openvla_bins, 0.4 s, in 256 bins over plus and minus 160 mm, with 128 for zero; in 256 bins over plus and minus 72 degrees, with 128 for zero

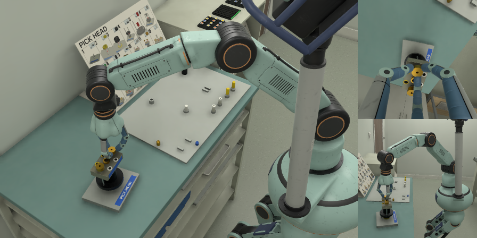R -202 90 1161, -1 71 70, 77 45 -45, 20, tips 0 -18 146, 16 9 147, -16 9 146. Base. Camera 1041, 1 -71 -70

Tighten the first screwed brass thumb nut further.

128 128 128 127 177 176 9 128 128 128 128 128 128 128 127 128 128 128 128
